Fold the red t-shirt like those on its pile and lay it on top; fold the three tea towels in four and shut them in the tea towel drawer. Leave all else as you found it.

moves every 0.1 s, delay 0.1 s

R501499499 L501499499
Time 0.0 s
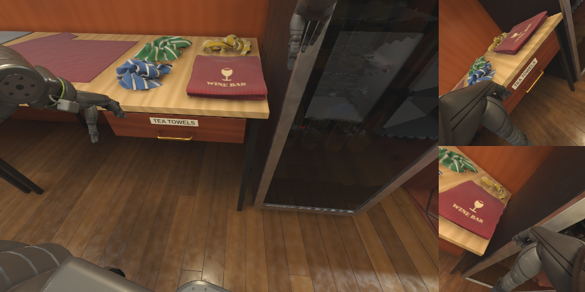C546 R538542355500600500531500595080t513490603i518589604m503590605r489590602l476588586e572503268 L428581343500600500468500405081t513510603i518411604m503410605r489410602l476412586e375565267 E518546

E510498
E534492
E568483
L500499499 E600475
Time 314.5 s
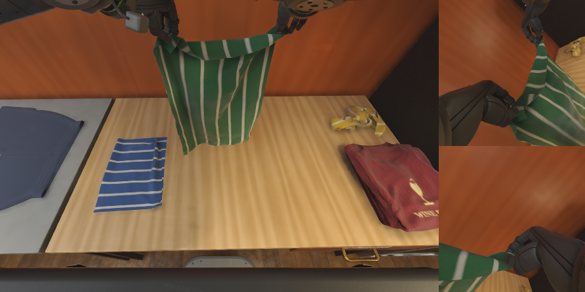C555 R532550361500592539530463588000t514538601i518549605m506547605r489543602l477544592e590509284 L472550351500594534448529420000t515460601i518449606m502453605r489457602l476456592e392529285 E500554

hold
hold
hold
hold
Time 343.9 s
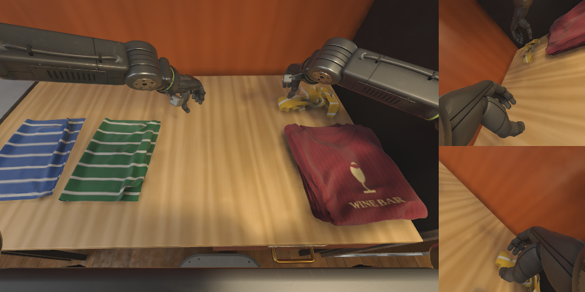C555 R554598371502599514496486599032t513517605i518562606m503561605r489562602l477564592e608558288 L479597353500600509435507424034t513484605i518438605m503438605r489437602l477436592e403530296 E500554

R536505514499508497500t500501500i500499500m501500500r500499500l500499500
R537506514498509497500m500499500
R537507514498509497500i500499500m500501500r500499500
R537508514498509497500t500501500m500499500e498500502
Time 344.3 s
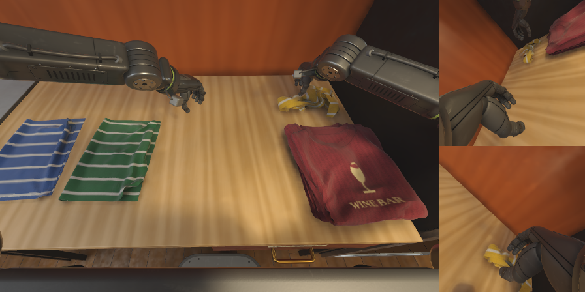C555 R565599376506599512504488599031t513518605i518561606m504561605r489561602l477563592e609558287 L479597353500600509435507424034t513484605i518438605m503438605r489437602l477436592e403530296 E500554

R537508513499508496500m499500500r500499500l500499500e497499504
R538508513499508496500t500506499i500497499m500498500
R538509512499508496500t500501500i500499500r500499500
R539510512498508497500t500505499i500497500
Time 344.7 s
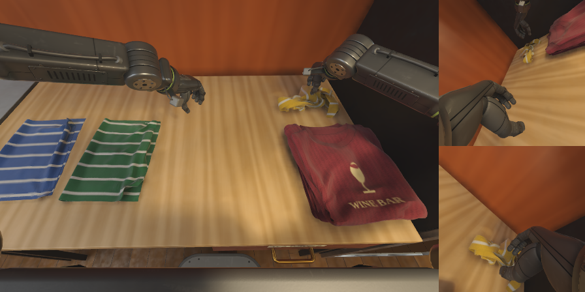C555 R578603381510599509513490599028t513519604i518560605m503561605r489560602l477562592e608558288 L479598353500600509435507424034t513484605i518438605m503438605r489437602l477436592e403530296 E500554

R540511512498508497500t500499500i500501500r500499500l500499500
R541513512498507497500i499500500m500499500
R542514512498507496500i499500500m500501500r500499500
R541516512497507496500i500499500m500499500
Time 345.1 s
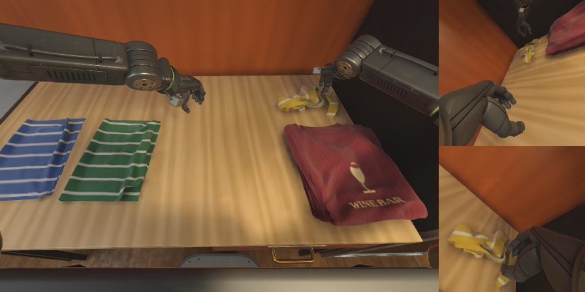C555 R590606385514599505521492597025t513521604i518559605m504559605r489559602l477561592e607559289 L479597353500600509435507424034t513484605i518438605m503438605r489437602l477436592e403530295 E500554

R539518511497507496500i501500500m499500500l500499500
R536521509498507496500t500506499i500497499m500498499
R531522507498506496500t500501500i500499500m500499500
R525522505498505497500t501506499i500496500m500498500
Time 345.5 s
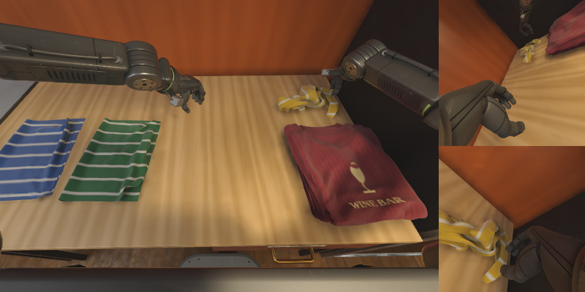C555 R603612389518598501528494596024t513521604i518558605m503559605r489559602l476560592e604562292 L479597353500600510435507424034t513484605i518438605m503438605r489437602l477436592e403530295 E500554

R519522503499504498500t500498501i500501501m500500501e488507510
R513521502
R508520501
R505517500t500498500i500501500
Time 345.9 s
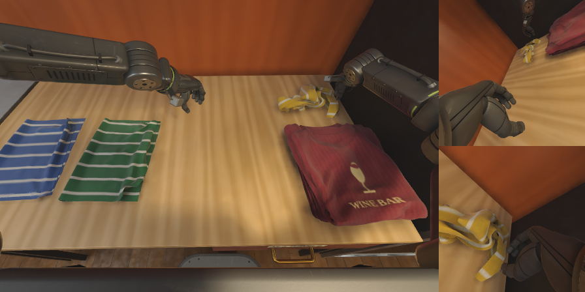C555 R611619390520598498533495594022t513523604i518557606m503558605r489559602l476560592e601564294 L479597353500600509435507424034t513484605i518438605m503438605r489437602l477436592e403530295 E500554

R503513499
hold
hold
hold
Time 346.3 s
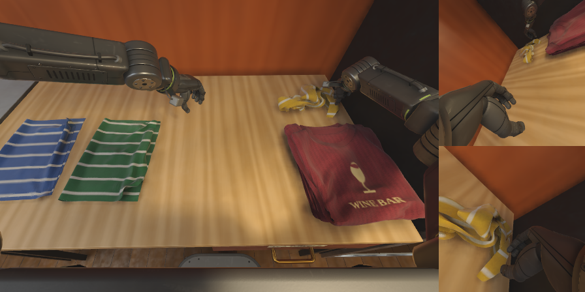C555 R612624391520598498533495594024t513521604i517557606m503558606r489559602l476560592e600566295 L479597353500600509435507424034t513484605i518438605m503438605r489437602l477436592e403530295 E500554

hold
R500502498
R501505497
R503511497
R504516497
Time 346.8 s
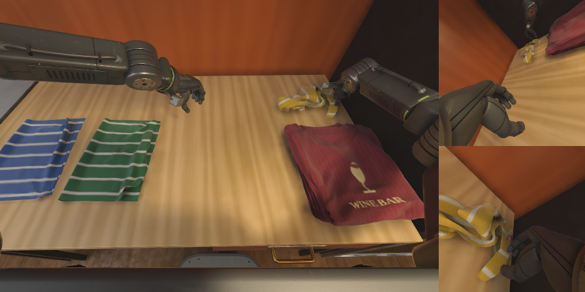C555 R613625391520598498533495594024t513521604i517558606m503558606r489559602l476560592e600567295 L479597353500600509435507424034t513484605i518438605m503438605r489437602l477436592e403530295 E500554

R503519497499500499500
R501521497
R501522497
R500522498
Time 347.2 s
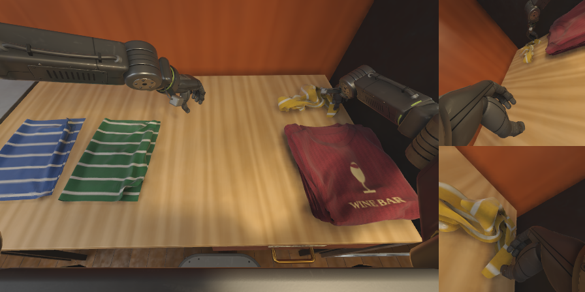C555 R614631390521598497533496594024t513521604i517558606m503558606r489559602l476560592e598570296 L479597353500600509435507424034t513484605i518438605m503438605r489437602l477436592e403530295 E500554

R500518498
R500513498
R499507498
hold
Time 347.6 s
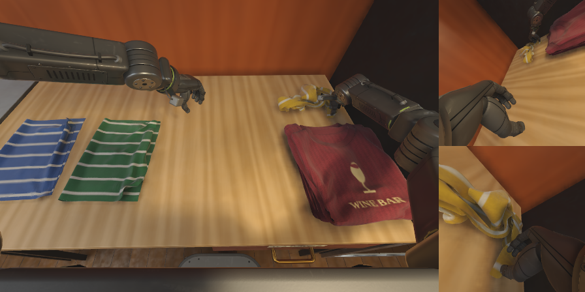C555 R614638390521598497533496594024t513521604i517558606m503558606r489559602l476560592e596573296 L479597353500600509435507424034t513484605i518438605m503438605r489437602l477436592e403530295 E500554

hold
hold
hold
R499500499
R500501499
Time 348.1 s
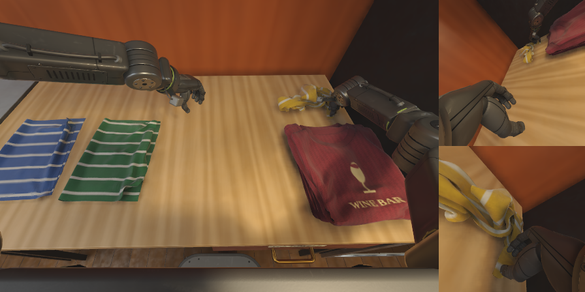C555 R614639390521598497533496594024t513521604i517558606m503558606r489559602l476560592e596574297 L479597353500600509435507424034t513484605i518438605m503438605r489437602l477436592e403530295 E500554

hold
R500502498
R500502498
hold
hold
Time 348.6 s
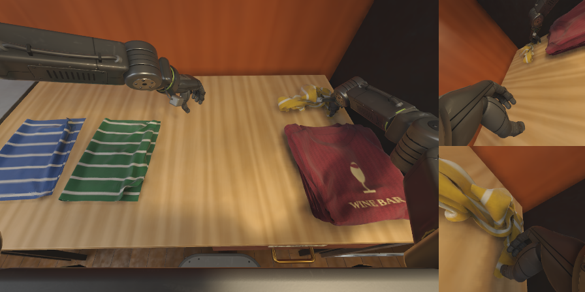C555 R614639390521598497533495594024t513521604i517557605m503558606r489559602l476560592e595574297 L479597353500600510435507424034t513484605i518438605m503438605r489437602l477436592e403530296 E500554

hold
Rt500505499i500497499m500498499r500495500l500495500
Rt502518495i500490497m500495498r500493500l500493500
Rt503528489i500485495m500492497
Rt503527488i500485495m500492497
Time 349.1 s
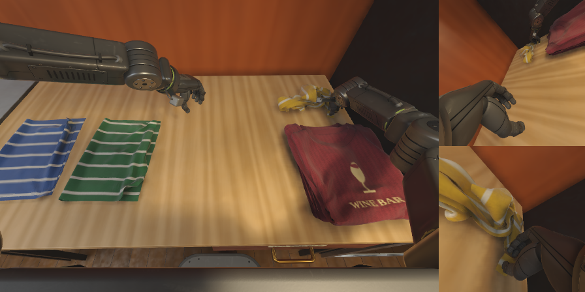C555 R614639390521598497533495594009t513531602i517552604m503554604r489554602l476555592e595574297 L479597353500600509435507424034t513484605i518438605m503438605r489437602l477436592e403530296 E500554

Rt503523487i499486495m500492498r500497500l501497500
R500500498t503519489r500497500
R500501498t502515492i500488496r500496500l500497500
Rt502509496i501490497m501497500r500497500l500497500
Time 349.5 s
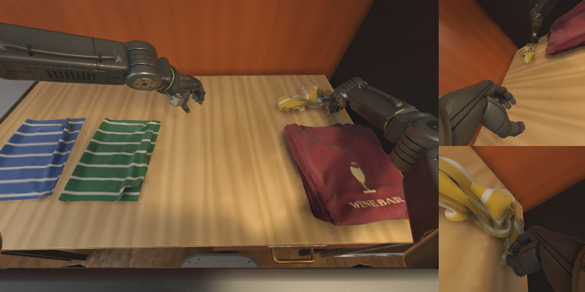C555 R614640390521598497533495594000t513539600i516549603m503548603r489550602l477551592e595574297 L479597353500600509435507424034t513484605i518438605m503438605r489437602l477436592e403530296 E500554

Rt501504499i501493499m501499501r500497500l500497500
Rt500501501i500495500r500497500l500497500
Rt500500501m500500501r500499500l500499500
Rt499497502i500499500m500501501r500502500l500502500
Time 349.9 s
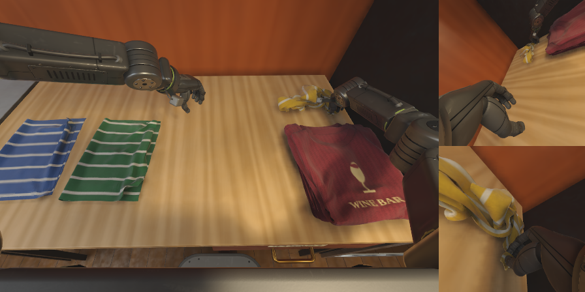C555 R614639390521598498533495594000t514537602i518549605m504548604r489546603l477548592e595574297 L479597353500600510435507424034t513484605i518438605m503438605r489437602l477436592e403530296 E500554

Rt499492503i500501501r500504500l500504500
Rt499491503i500502501m499502501
Rt500501500i500499500m499500500r500498500l500498500
R500502498t502517494i500492497m500496499r500494500l500495500
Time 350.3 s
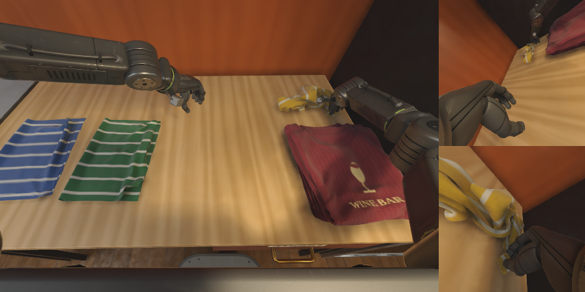C555 R614639390521598498533495594005t513531604i517548605m503549605r489550603l477551592e595574297 L479597353500600510435507424034t513484605i518438605m503438605r489437602l477436592e403530296 E500554

Rt504527486i499487494m501493497
Rt503523488l500497500
Rt505531479i499482491m500492496
Rt506534477i500479490m500491496
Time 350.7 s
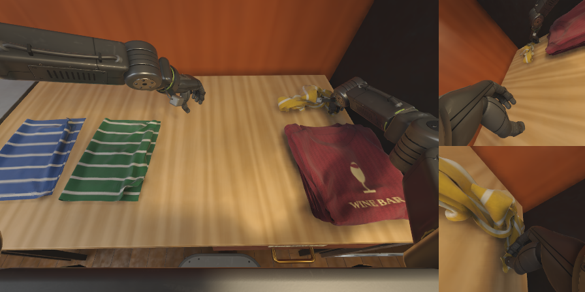C555 R614639390521598497533495594000t512537603i516547604m504546604r489544603l476546592e595574297 L479597353500600509435507424034t513484605i518438605m503438605r489437602l477436592e403530296 E500554

Rt506534476
Rr501499500l501499500
Rt506534476i498478489m501490496l501498499
Rm501490495r500498500
Rt506534475l500499500
Ri498477488
hold
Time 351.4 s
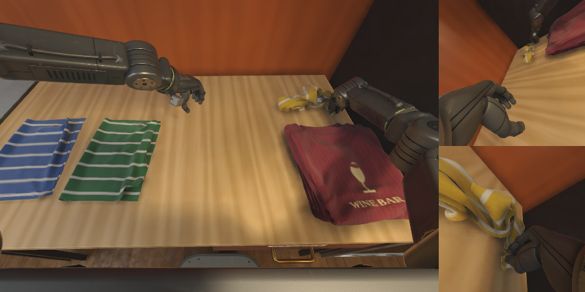C555 R614639390521598497533495594000t513538602i518547605m503545604r489542603l477544592e595574297 L479597353500600510435507424034t513484605i518438605m503438605r489437602l477436592e403530296 E500554

Rl500499500
hold
R500499499
R499499499
R499496499
R498492499
R498486500
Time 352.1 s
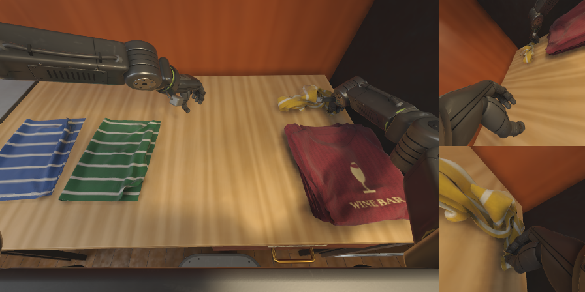C555 R614639390521598497533496594000t514538602i518547605m503545604r489542603l477543592e595574297 L479597353500600509435507424034t513484605i518438605m503438605r489437602l477436592e403530295 E500554

R497480500501500501500
R496474500
R495470501
R494466502
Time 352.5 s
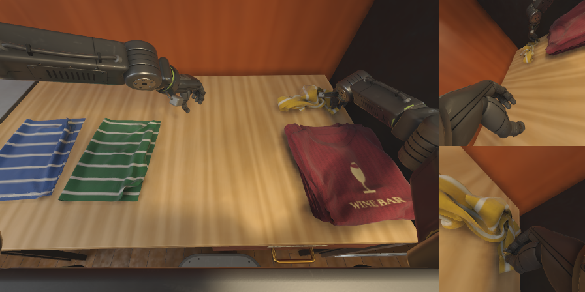C555 R613633390520598498533495594000t514538602i518547605m503545604r489542603l477543592e597572296 L479597353500600509435507424034t513484605i518438605m503438605r489437602l477436592e403530295 E500554

R492463502
R491459502501500501500
R490457501503498502500
R489454501505497504500
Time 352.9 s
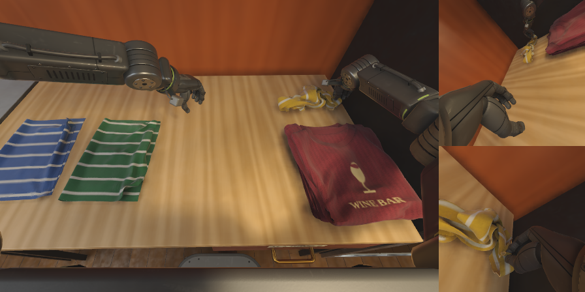C555 R611621392520598498533495594000t514538602i518547605m503545604r489542603l477543592e599567295 L479597353500600509435507424034t513484605i518438605m503438605r489437602l477436592e403530295 E500554

R487452501507496505500e512481492
R486451502507495505500
R484451502508495506500
R483452502508495506500
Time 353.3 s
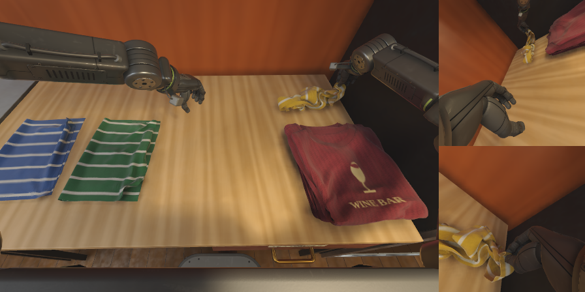C555 R607606393515599506529490595000t514538602i518547605m503545604r489542603l477543592e603561293 L479597353500600509435507424034t513484605i518438605m503438605r489437602l477436592e403530295 E500554

R482453501508495506500
R481454501508495506500
R480455501508494506500
R479457500508494506500
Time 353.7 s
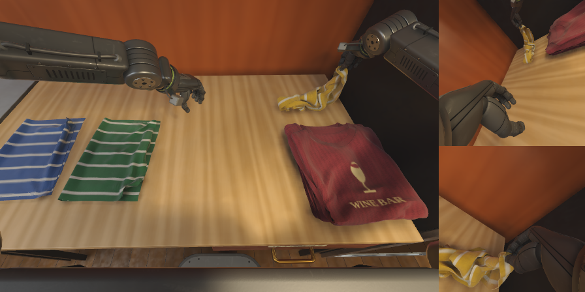C555 R601591394508598515525483595000t514538602i518547605m503545604r489542603l477543592e606557290 L479597353500600509435507424034t513484605i518438605m503438605r489437602l477436592e403530295 E500554

R478458499508495506500
R477459499507494504500e501487498
R474459498506493502500
R472459498506491499500
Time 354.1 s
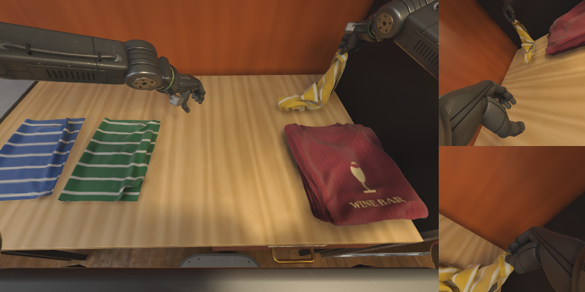C555 R594578394501597524520476595000t514538602i518547605m503545604r489542603l477543592e607554289 L479597353500600509435507424034t513484605i518438605m503438605r489437602l477436592e403530295 E500554

R470460498505490498500
R467460497505490497500
R465460497504490497500
R463461497505490497500
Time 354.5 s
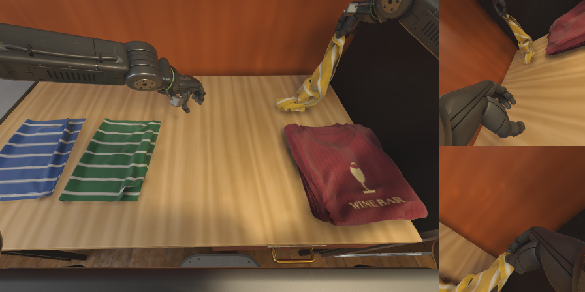C555 R585566394500596529509471595000t513538602i518547605m503545604r489542603l477543592e607550289 L479597353500600509435507424034t513484605i518438605m503438605r489437602l477436592e403530295 E500554

R462463497505490497500
R460465496505490497500
R460467496504490497500e488487508
R460469496504490497500e486486510
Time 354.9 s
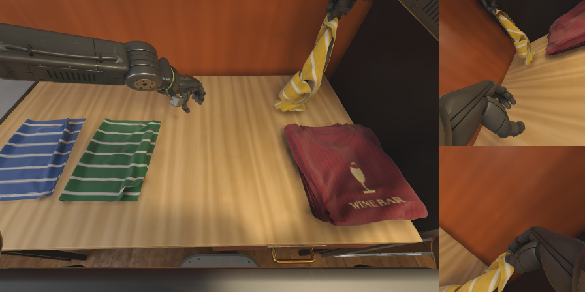C555 R573555394500594534498466594000t513538602i518547605m503545604r489542603l477543592e604546292 L479597353500600509435507424034t513484605i518438605m503438605r489437602l477436592e403530295 E500554

R459472496505490496500e486488510
R459475495505490496500e486489510
R459478494504489496500e487490508
R459480493504489496500
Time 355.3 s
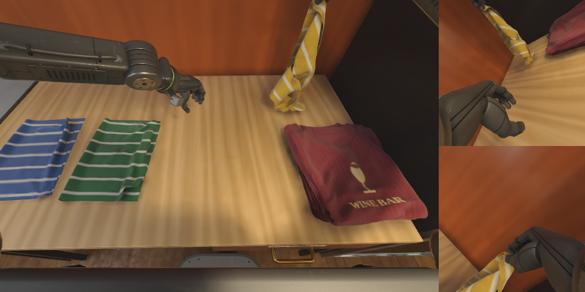C555 R560546393500592539486462591000t513539602i518547605m503545604r489542603l477543592e600542294 L479597353500600509435507424034t513484605i518438605m503438605r489437602l477436592e403530295 E500554

R458482492503489495500
R458483490503489495500
R457484488503488495500
R458485487503488495500
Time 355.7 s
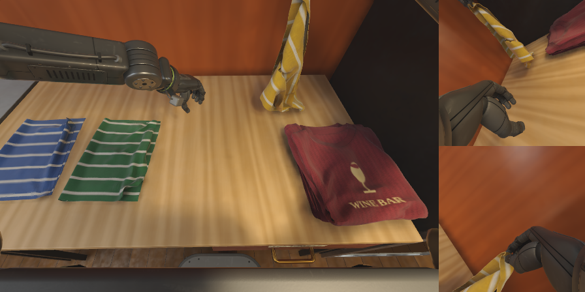C555 R547540391500591542473460588000t513539602i518547605m503545604r489542603l477543592e596538297 L479597353500600509435507424034t513484605i518438605m503438605r489437602l477436592e403530295 E500554

R460487486503489495500
R462489486503490495500
R465490486503491496500
R467492487503492496500e489491504
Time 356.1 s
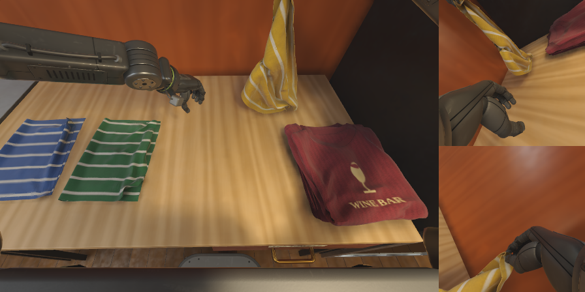C555 R534536387500590545461459582000t513539602i518547605m503545604r489542603l477543592e592536299 L479597353500600509435507424034t513484605i518438605m503438605r489437602l477436592e403530295 E500554

R471494488502493497500e490493504
R474495489502493497500
R478496490501494498500
R481497491501495498500
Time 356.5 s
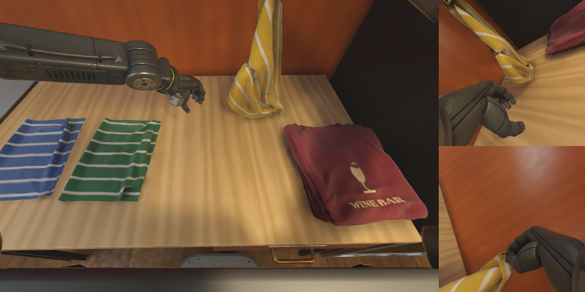C555 R525534384500588547453459578000t513539602i518547605m503545604r489542603l477543592e589534300 L479597353500600509435507424034t513484605i518438605m503438605r489437602l477436592e403530295 E500554

R485498493501496498500
R488499494
R492499495501498499500
R495499497
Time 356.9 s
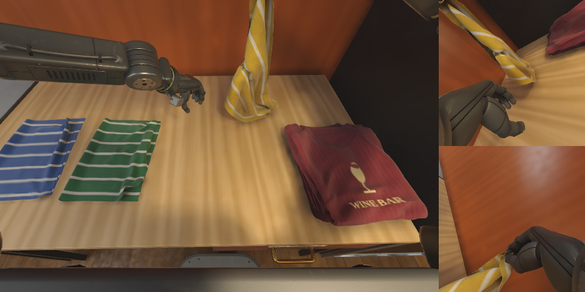C555 R520534382500588548449459575000t513539602i518547605m503545604r489542603l477543592e587534301 L479597353500600509435507424034t513484605i518438605m503438605r489437602l477436592e403530295 E500554

hold
hold
hold
hold
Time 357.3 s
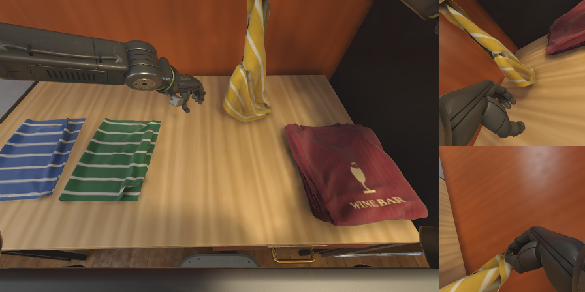C555 R519534382500588548448459575000t513539602i518547605m503545604r489542603l477543592e587533301 L479597353500600509435507424034t513484605i518438605m503438605r489437602l477436592e403530295 E500554

R500499498
hold
hold
hold
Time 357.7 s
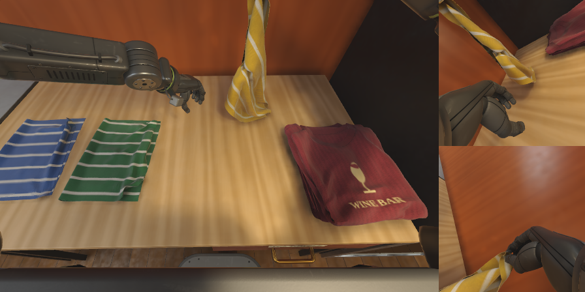C555 R519534382500588548448459575000t513539602i518547605m503545604r489542603l477543592e587533301 L479597353500600509435507424034t513484605i518438605m503438605r489437602l477436592e403530295 E500554

B500502500
B499511500
B498526500
B498540501
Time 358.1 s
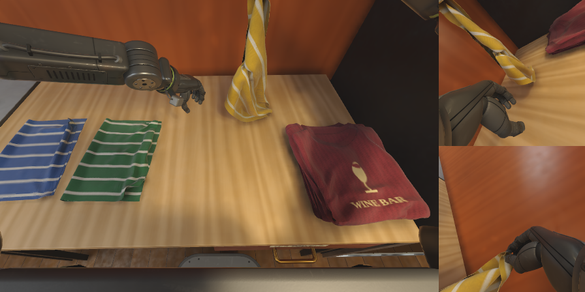C555 R519534382499588548448459575000t513539602i518547605m503545604r489542603l477543592e586533301 L479597353499600509435507424034t513484605i518438605m503438605r489437602l477436592e402530295 E500554

B497549502
B497552502
B497547501
B498537500
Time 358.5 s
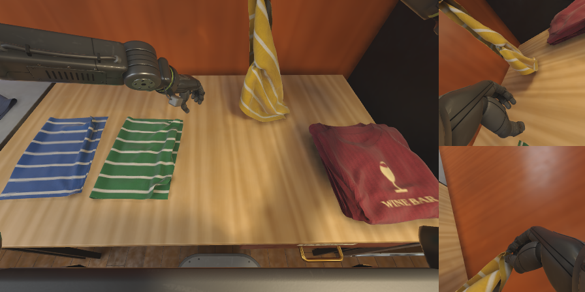C555 R519534382500588548448459575000t513539602i518547605m503545604r489542603l477543592e590533301 L479597353501600509435508424034t513484605i518438605m503438605r489437602l477436592e407530295 E500554

B499522500
hold
hold
hold
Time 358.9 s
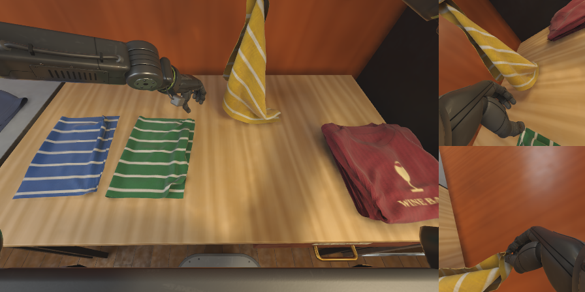C555 R520534382500588548448459575000t513539602i518547605m503545604r489542603l477543592e588534301 L480597353500600509435507424034t513484605i518438605m503438605r489437602l477436592e404530296 E500554

hold
hold
hold
hold
